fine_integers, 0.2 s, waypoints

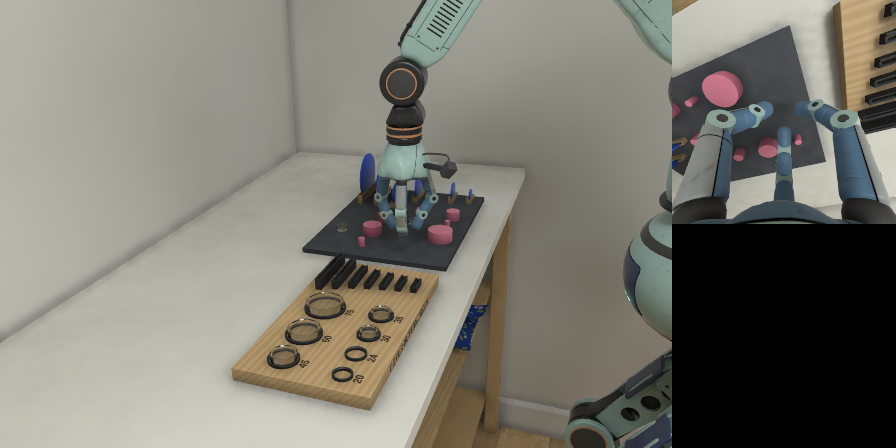R 429 67 65, 0 0 -100, 76 64 0, 30, tips 0 -23 147, 20 11 147, -20 12 147. Base. Camera 122 1093 504, 36 -85 -38, -93 -38 -4
42866,6707,6489,-13240,-28465,-47,2994,0,-2314,14706,2019,1101,14673,-1951,1173,14689,0,0,0

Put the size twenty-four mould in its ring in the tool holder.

43605,1590,6489,-13265,-28488,45,2983,0,-2319,14702,2015,1086,14677,-1937,1175,14694,0,2,0
